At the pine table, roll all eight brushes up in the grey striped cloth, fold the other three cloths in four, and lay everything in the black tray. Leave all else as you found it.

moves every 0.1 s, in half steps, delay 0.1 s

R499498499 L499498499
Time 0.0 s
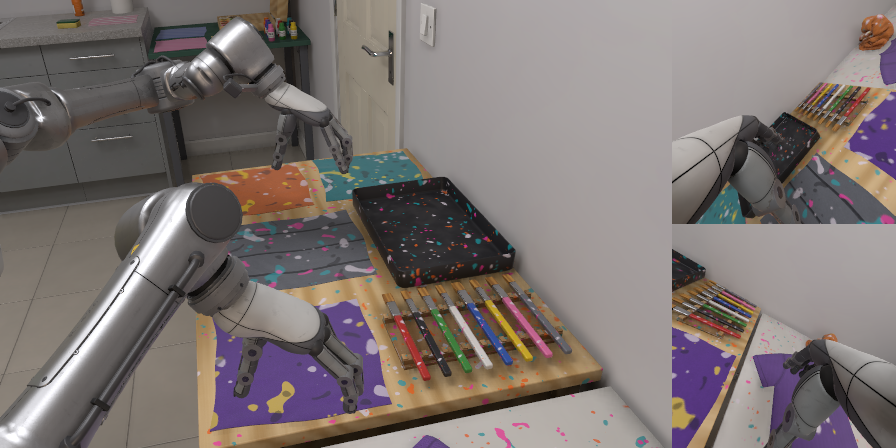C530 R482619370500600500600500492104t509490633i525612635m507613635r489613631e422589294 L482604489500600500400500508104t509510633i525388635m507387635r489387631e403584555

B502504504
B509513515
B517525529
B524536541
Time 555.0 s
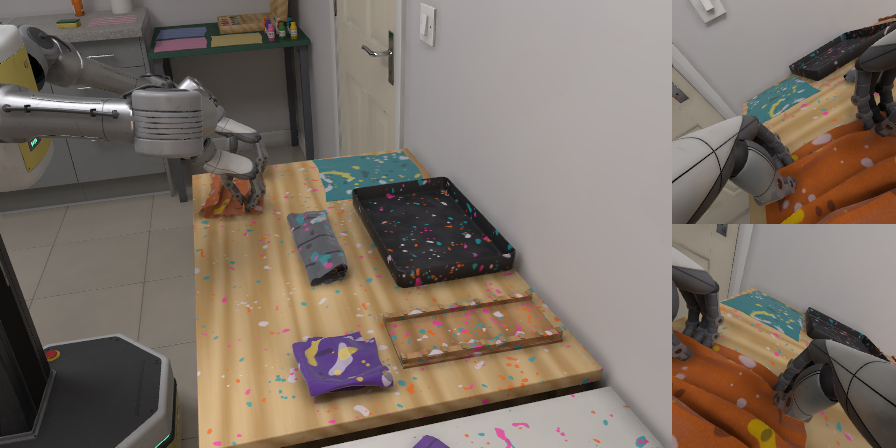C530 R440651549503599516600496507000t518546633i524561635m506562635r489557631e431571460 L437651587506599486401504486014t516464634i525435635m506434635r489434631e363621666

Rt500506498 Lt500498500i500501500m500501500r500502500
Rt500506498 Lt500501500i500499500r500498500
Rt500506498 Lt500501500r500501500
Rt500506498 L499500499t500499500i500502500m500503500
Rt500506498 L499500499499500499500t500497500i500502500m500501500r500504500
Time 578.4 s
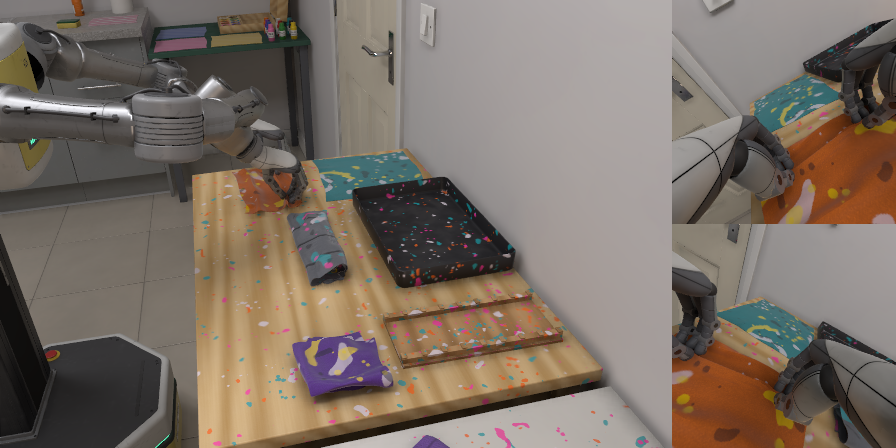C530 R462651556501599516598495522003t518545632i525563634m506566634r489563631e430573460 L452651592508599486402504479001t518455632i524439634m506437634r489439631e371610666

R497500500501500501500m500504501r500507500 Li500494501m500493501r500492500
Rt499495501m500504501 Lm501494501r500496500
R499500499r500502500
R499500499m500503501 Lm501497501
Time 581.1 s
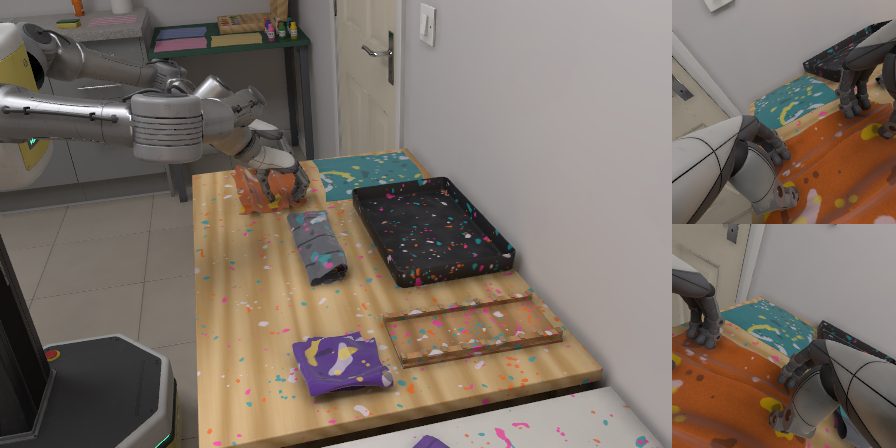C530 R461651555501599517598496521040t514524634i525579635m507580635r489579631e430573459 L451651591508599486402504478040t514477634i525422635m507420635r489421631e370611666

L494502497t499506500i500498500
R496502498500500500500t499496500r500501500
Rm499501500
Rm499500500
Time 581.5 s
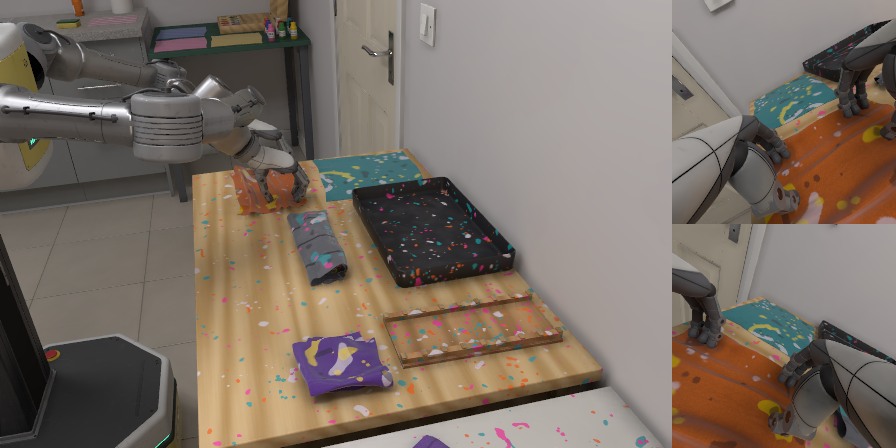C530 R460651555501599516597496522044t514521634i525580635m507582635r489581631e430573459 L450651591507599486402504478046t513481634i525419635m507418635r489419631e370611666

Lt500497500i500502500m500501500r500503500
Lt500492499i500505499m500502499r500505500
Rt500503500i500499500r500497500 Lt501490499i500506499m500503500
R499504499t500508500i500496500m500498500r500495500 L497504500t500492499r500503500
Rt500508499 Lt500497500i500501500r500502500
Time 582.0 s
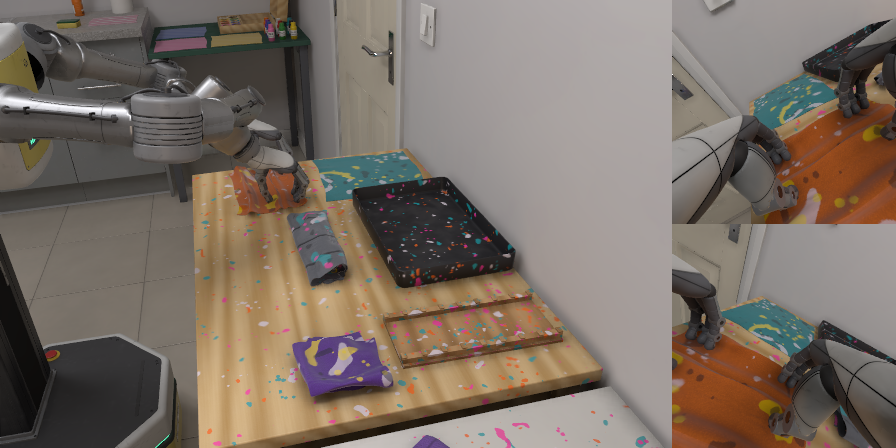C530 R460651555501599516597496522044t514521634i525580635m506582635r489580631e430573459 L450651591507599486402504478035t515474633i525424635m507419635r489424631e370611666

Rt500506499m500497500r500497500 L499504499t499500500m500502500r500503500
Ri500498500m500497500r500497500 Lt499502500
Rt499500500i500499500 Lt499502501r500502500
R497504500t499498501r500498500 Lt499502501
Rr500498500
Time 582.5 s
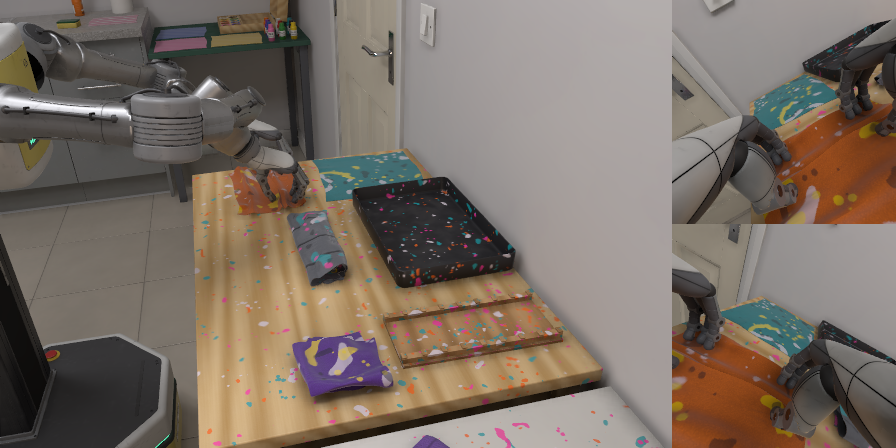C530 R461651555501599516597495522034t515528633i525576635m506580635r489574631e430573459 L450651591508599486402504478034t515473633i525425635m507421635r489427631e370611666

Ri500501500r500499500 Lt499503501i500499501
R500504500t499497500i500502500r500502500 L499506499t499504501i500498501m500500501r500497500
Rm500499500r500504500 L500504500m500501501r500495500
R503504500t499497500r500505500 L501504499499500499500i500499500r500495500
R503504500t500499501i500499500m500498501r500502500 L503504500t500502500i500501500m500502500r500499500
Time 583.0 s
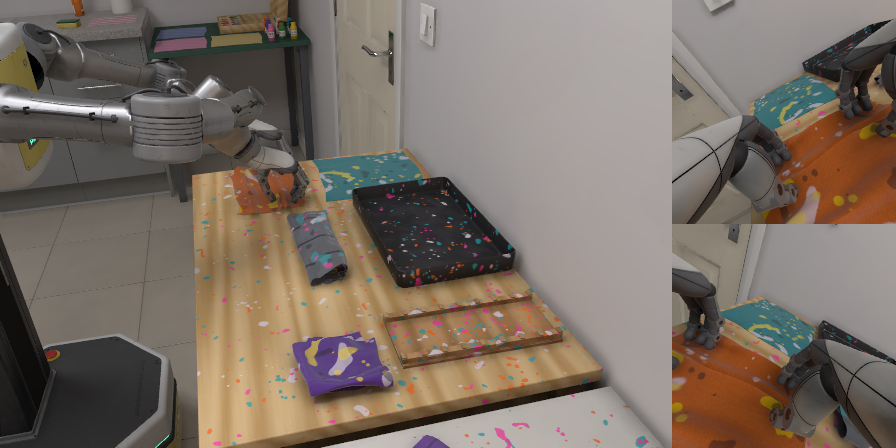C530 R461651555501599516597496522035t515527634i525577635m506578635r489575631e430573459 L450651591507599486402504478034t515473634i525423636m507421635r489425631e370611666

R503504500t500502500m500501501r500497500 Lm500502500
Rt500508499i500496499m500500501 L503504500t500499500i500502500m500503500r500502500
R503506500t501514497i500493499m500498500r500496500 L503504500t500495499i500503499m500501500r500505500
R503504500t501513497i499493499 L503504500t501490499i500505499m500501500
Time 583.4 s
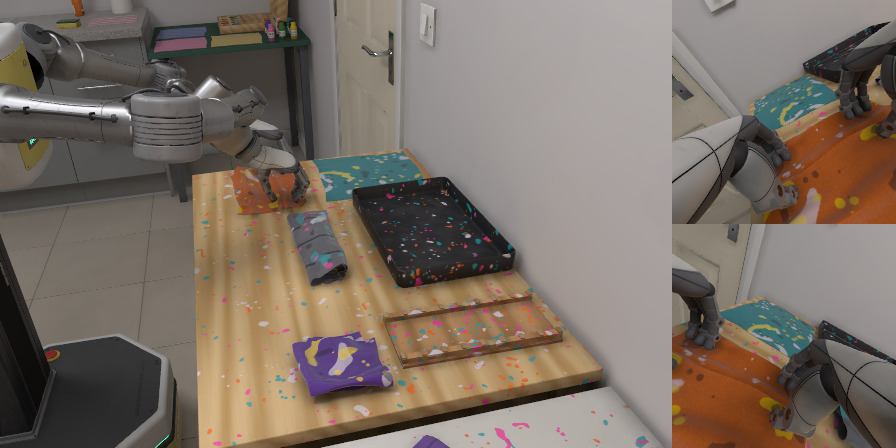C530 R461651556500599516598496522033t515527634i525576635m506576635r489575631e430573459 L451651591508599485402505478034t514475634i525424636m507424635r489424631e370611666

R503502500t500509498i499494499m500498500r500498500 L503504500t501485497i499507498m500502499r500504500
Rt500505499i500496499m500498500r500498500 L503504500501500499500t501488498i499506499m500502500
R501504501t499504499i500497499m500498500r500497500 Lt500491498i499505499m500503500r500503500
R503504500501500499500t499503500i500497500 L500502500t499495499i500504500
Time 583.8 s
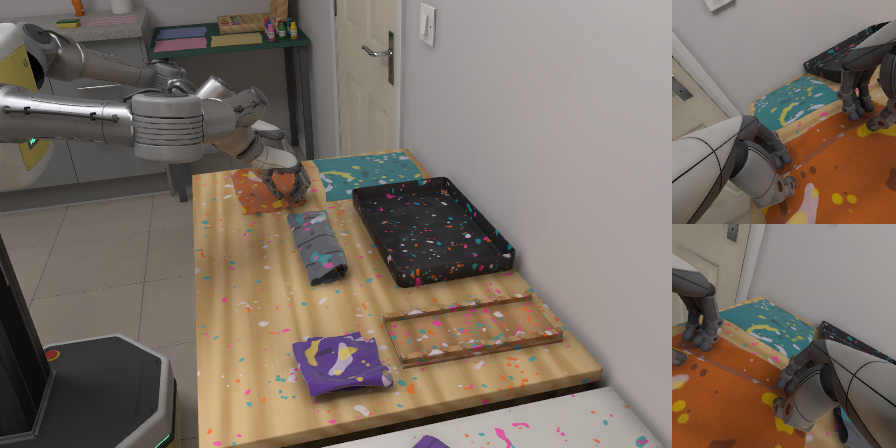C530 R462651556501599516598496522014t517540631i524568634m506573634r489571631e430573459 L452651592508599485402505478016t517462632i524431634m507427634r489429631e370611666

Rt499503500m500498501r500498501 L503504500t499496499i500503500m500503500r500503500
R500504500500500500500t499502500i500498500m500499501r500498501 Lt499497499i500503500r500503500
R503504500t499503500i500497500m500498501r500497501 L501504499t499497499i500503499m500503500r500503500
Rt499503499m500498500 L501504499t499497500r500503500
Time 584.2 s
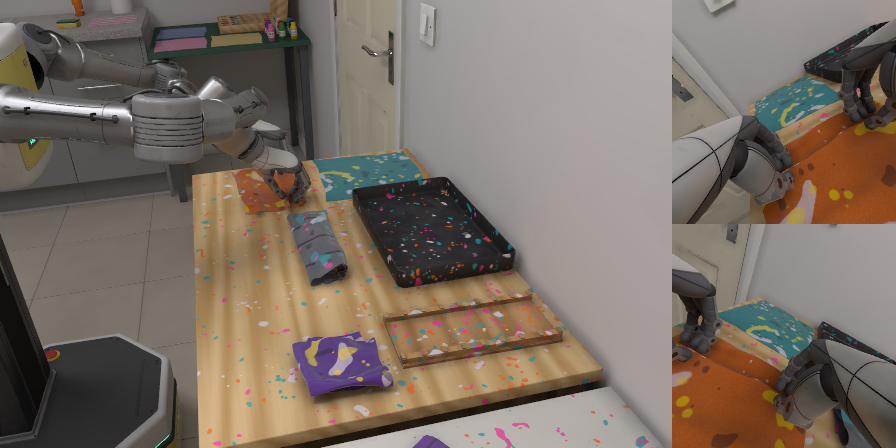C530 R463651556502599516597495522007t518544631i524565633m506569634r489568631e431573460 L453651592509599486403506478007t518456631i524436634m507431633r489433631e371611665

R501504501t499503499r500498500 L501504499t499498500i500502500
R501504501t499503499i500497499m500498500r500498500 L500504500t499498500m500501501
Rt499502500 L500504500t499498499i500502500m500502501r500502501
R500504500t499502500 L503504500t499497500i500503500
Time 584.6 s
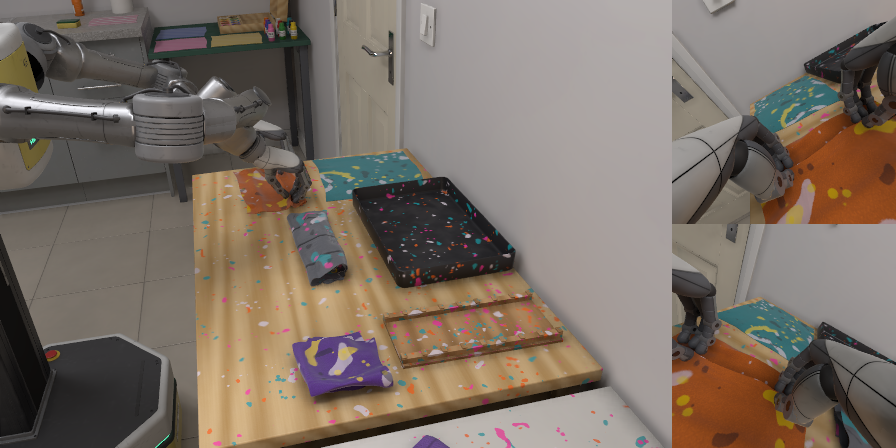C530 R464651556502599516597495522002t518546630i524562633m506566633r489565631e431573460 L453651592509599486403506478003t518455631i524438634m507433633r489435631e371611665

R503504500t499503500i500498500r500499500 Lt499497499r500502501
R503504500500500500500t499503499m500499501 L501504499t499497499i500503499m500501500
R503504500t499503499i500497500r500499501 L503504500499500499500t499496499i500504499m500502501r500502500
Rt499504499i499496499m500499501 Lt499496499m500501500
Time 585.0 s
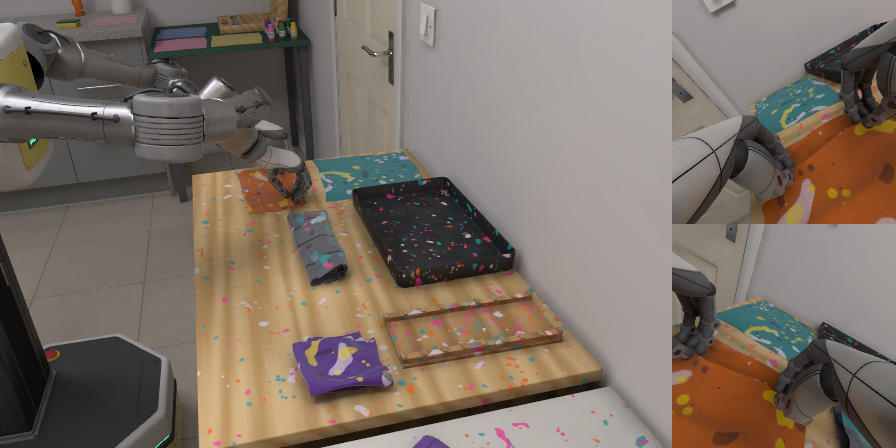C530 R465651556502599516597495522000t518547631i524562634m506564633r489562630e431573460 L454651592509599486403506478000t518454631i524439634m507436633r489438631e371611665

R503506500t499504499r500499501 L501504499t499496499
Rt499505499i499496499 L501504499t500495499i499504499m500501501r500501501
Rt500505499i500495499m500500501 Lt499495499
Rt500505498r500500501 Lt500495499i499505499
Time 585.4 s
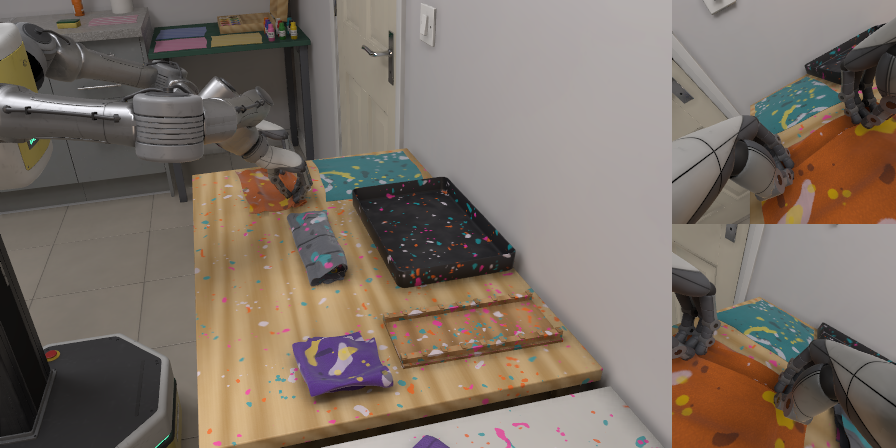C530 R465651556502599516597494522000t518547632i524562634m506562633r489560631e431573461 L455651592510599486403507478000t518453631i525439634m507438633r489440631e371611665

Rt500506498m500500501 Lt500494498i499506498m500501500r500501500
Rt500506498i499494499m500499501r500500501 Lt500494498
Rt500506498i499495498 Lt500493498i499506498m500501500r500501500
R499506499t500506498i499494498r499500500 Lt500493498
Rt500507498m500499500r500499500 Lt500493497
R499504499t500507498 L499504499t500493497i500507498m500502500r500501500
R497502500t500507497 L499502499t500493497
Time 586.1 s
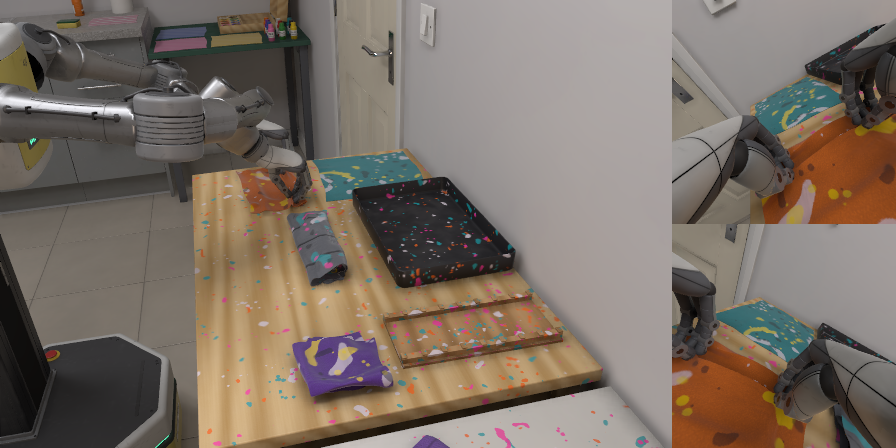C530 R465651556502599516597494522000t518547632i524560635m506561633r489558631e431573461 L455651592510598486403507478000t518453632i524439635m507440634r489442631e371611665

R497498500t500507497i499494498 L499498499t500493498
R497494500t500505498 L496494498t500493498r500501500
R499490499501500499500t500505498 L496490498t500493498
R499488499t500505498 L499488499t500494498i499506498m500502500r500502500
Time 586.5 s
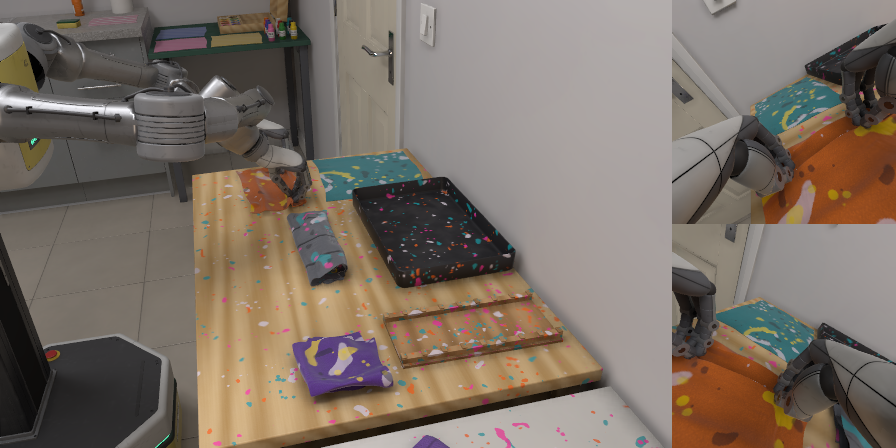C530 R465651557502599516597495522000t519549631i524559635m506560633r489558631e431573461 L455651592509598486403506478000t519451632i525442635m507441634r489443631e371611665

R496488498t500505498 L499488499t500494498
R497488500t500505498 L499488499t500494498
R497488500t500505498 L499488499t500493497
R499488499t498492503i501501501m500502502 L500488500t500493497i498507497m500502499r500501500
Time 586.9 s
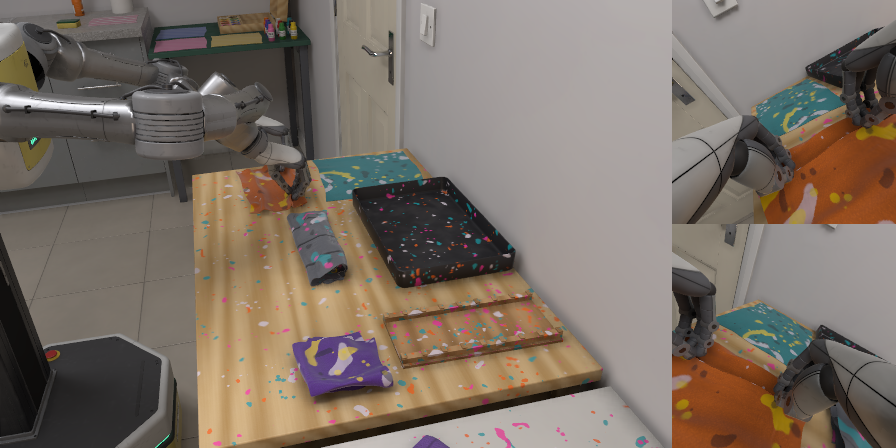C530 R465649556502599516597494522000t519549631i524559635m506560633r489558631e431572460 L455648592509598485403506478000t519451632i525441635m507442634r489445631e372610665

R499492499t499496503i501498501m500499502r500496500 L497492500t500493497
Ri500497501m500498502 L497496500t500493497
Rt500502501i500495500m500495500r500498500 Lt500493498r500499500
Rt500498500i500499500m500499500r500504500 Lt498509502i500498500m500497501r500494500
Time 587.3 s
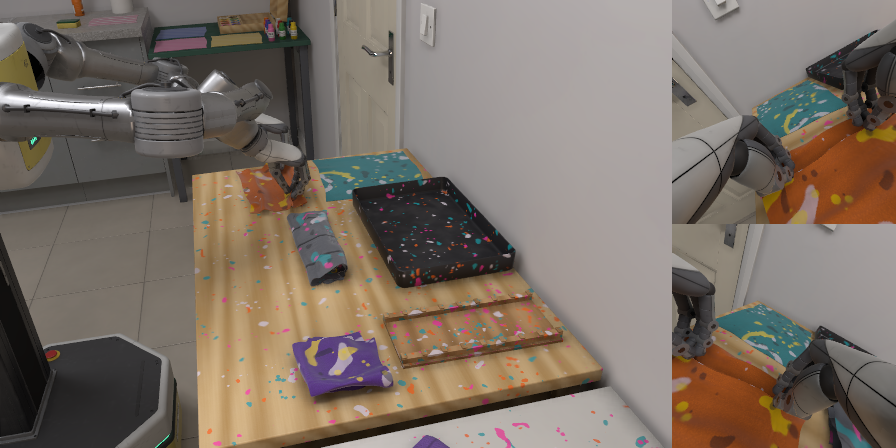C530 R465647556502599516597494522000t518545634i525558636m506559636r489554631e431571460 L455647592510598485403506478000t519451632i525441635m507443634r489446631e372609665

R497496500t499496500i500504500m500502500r500507500 L497496500r500493500
R497494500t500499500i500501500m500499500r500502500 L497494500501500501500i500499501r500495500
R497494500500500503500t500498500i500502500m500502500r500502500 L497494500t499506501i500497501m500496501r500495500
Rm500500499 L496496498500500503500t500502500i500499500m500498500r500498500
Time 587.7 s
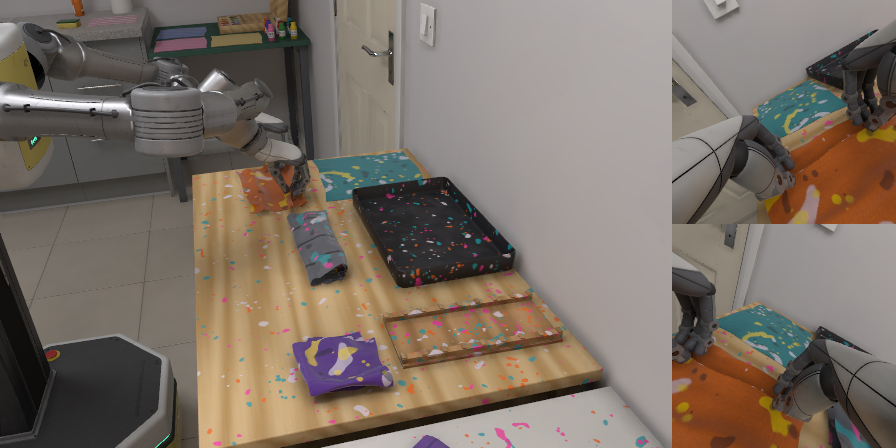C530 R465647556502599516597494522000t517542635i525559636m506558636r489559631e431570460 L455647592509599486403506479003t517459634i525439635m507440635r489439631e372609666

Rt499496500i500504500m500504500r500504500 Lt499505500i500496499m500495500r500495500
Rt500498500i500502500m500501500r500501500 Lt500501500i500499500m500499500r500499500
Rt500497500i500503500m500503501r500503500 L497500500t499504500i500496500m500496500r500497500
R496498498t500501500i500499500m501500500r499500500 Lt500501500m500499500
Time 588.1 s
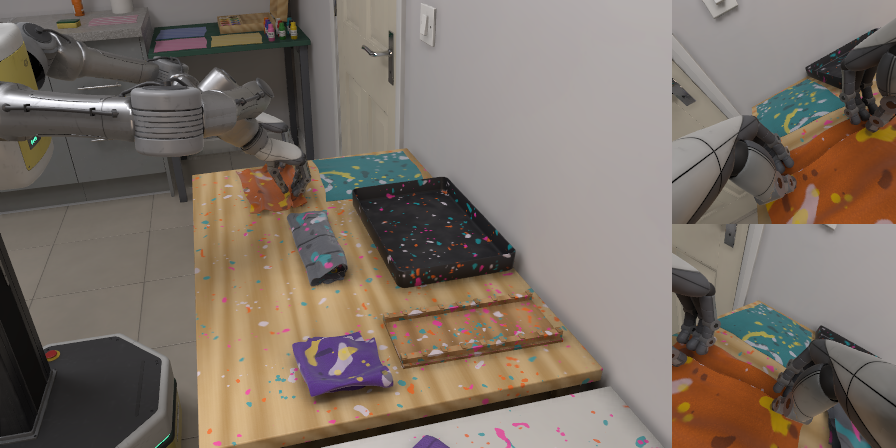C530 R465647556501599516597495522006t517540635i525562636m506561635r489561631e431570460 L455647592508599486402505479010t516463634i525436635m507436635r489435631e372608666

Rt500497500i500503500m500504500r500504500 Lt499505500i500495500m500495500r500495500
Rt500499500i500501500m500500499r500500501 L496498498t500501500i500498500m500499500r500499500
Rt499497500i500503500m500503500r500503500 Lt499504500i500496500m500496500r500496500
Rt499495500i500505500m500505500r500505500 Lt499505500i500495500m500495500r500495500
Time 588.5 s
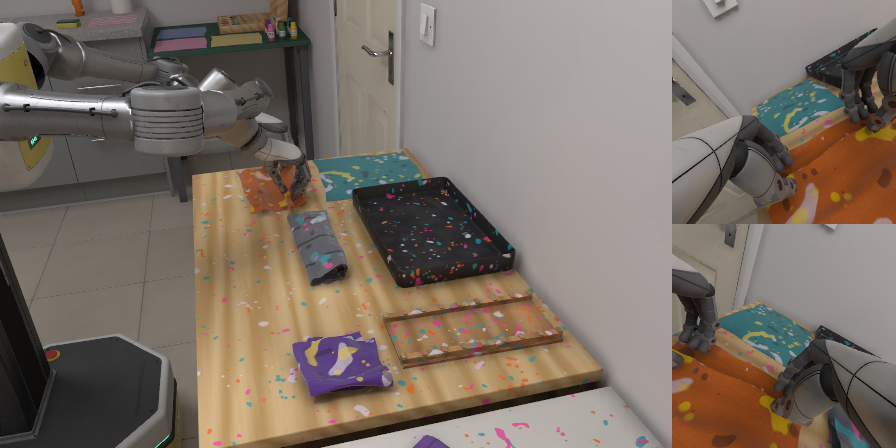C530 R465647556501599516597495522009t516538635i525563636m507563635r489564632e431570460 L454647592508599486402505479017t516466634i525432635m507432635r489432631e372609666

Rt499491500i500509500m500509501r500509500
Rm500508500r500508500
hold
hold
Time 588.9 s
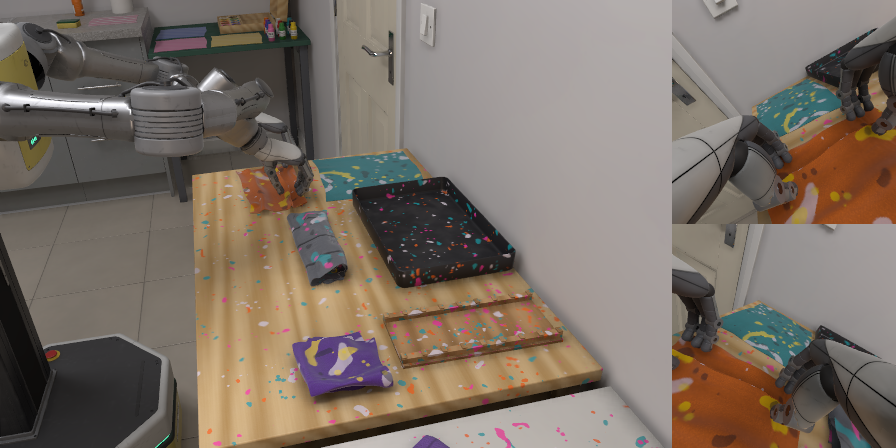C530 R465647556501599516597495522026t515530635i525572636m507572635r489572631e431570460 L454647592508599486402505478027t515471634i525428635m507427635r489427631e372609666

hold
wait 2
R496502498 L496502498
R493506498 L493506498
R492510497 L493508498
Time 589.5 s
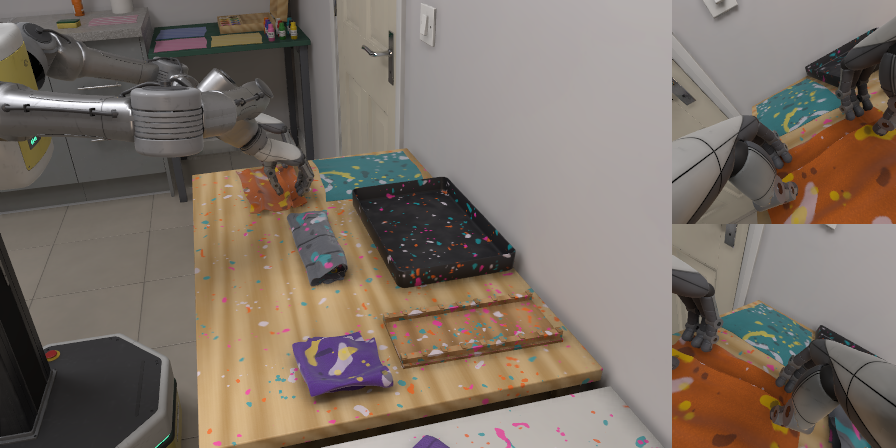C530 R465647556501599516597495522028t515529635i525572636m507573635r489573631e430570459 L454647592508599486402505478027t515471634i525427635m507427635r489427631e372609666

R492510497 L493508498
R494508500 L496508498
R497506500 L497508500
R499506499 L497506500
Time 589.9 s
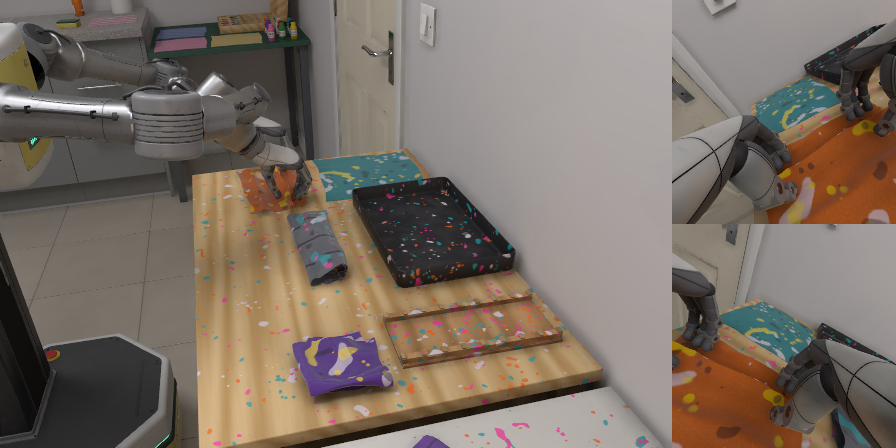C530 R464649556501599516597495522028t515529635i525572636m507573635r489573631e430572459 L453649592508599486402505478027t515471634i525427635m507427635r489427631e371610666

R499506499 L499504499
L499504499
R497502500
hold
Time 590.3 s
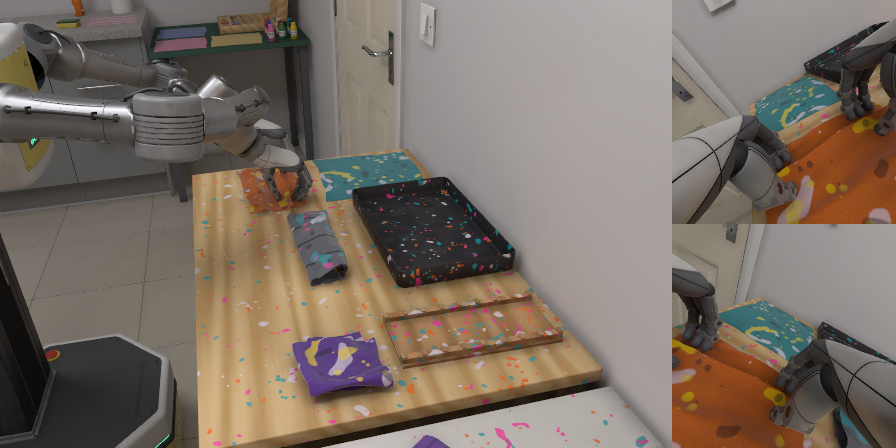C530 R464651556501599516597495522028t515529635i525572636m507573635r489573631e430572460 L453651592508599486402505478027t515471634i525427635m507427635r489427631e371611665

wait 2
Rt500501500i500498500m500498501r500498500 Lt500499500r500502500
Lt500494499i500502500m500501500r500505500
Rt501503500i500497500m500497500r500497500 Lt501491498i499504499m500502499
Rt501505499i499497499m500499499r500495500 Lt501492498
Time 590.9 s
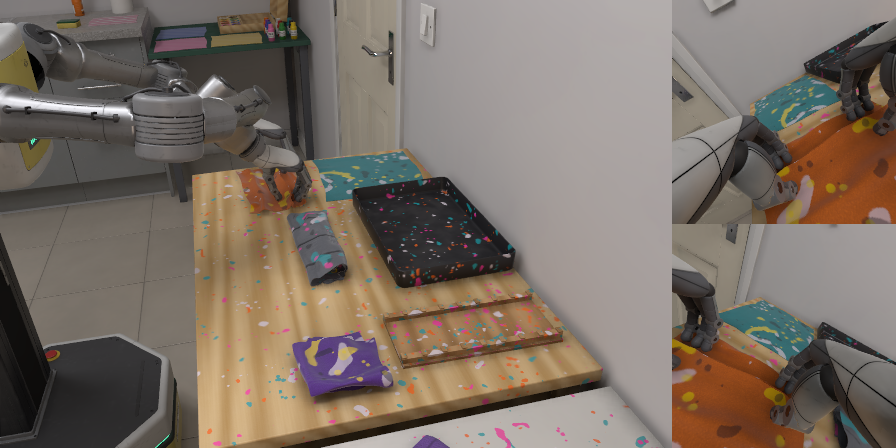C530 R464651556501599516597495522025t515530635i525571636m507571636r489572631e431573460 L453651592508599486402505478024t516468634i525428635m507428635r489430631e371611665

Rt500502500i500499500m500498500r500498500 Lt499503501i500500501m500501500r500499500
Rm500498500 Li501497501m500498501r499500500
Rr500501500 Lt499501500i501500500m500500501r500502500
Lt500493499i500504499m500502500r500503500
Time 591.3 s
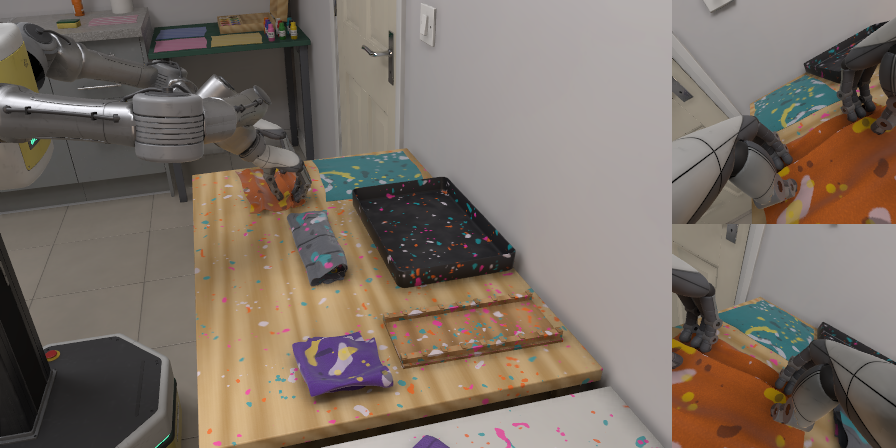C530 R464651556501599516597495522021t515532634i525569636m507569635r489569631e431573460 L453651592508599486402505478023t516468634i525429635m507428635r488431631e371611665

Rt500502500i500498500r500498500 Lt501492498
Rt501507499i499495499m500498500r500494500 L499500499t500495499
R499500499499502501500t500502500i500497500m500499500r500499500 Lt500497499i500502499m500502499r500502500
Rt500501500r500498500 Lt499498500i500502500
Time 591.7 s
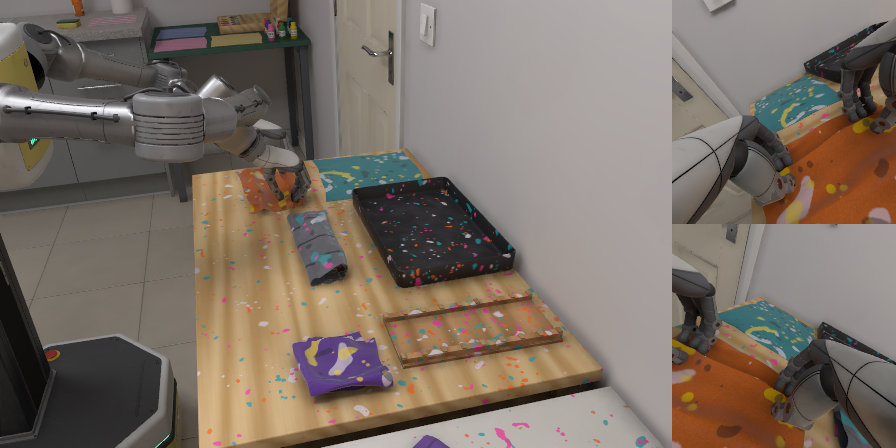C530 R464651556501599516598495522015t516536634i525566635m507568635r489566631e431573460 L453651592508599486402505478013t517461632i525433635m507430635r489434631e371611665

Rt500504499i500497499m500499500r500496500 Lt499498500
Rt500499500i500499500m500498500r500500501 Lt499499500
Rt500501500i500498500m500497500r500499500 Lt499498500i500501500m500502501r500501500
Rt500501500m500501500r500499500 Lt499498500i500501500
Rt500506499i499497499m500499500r500497500 Lt499498499r500502500
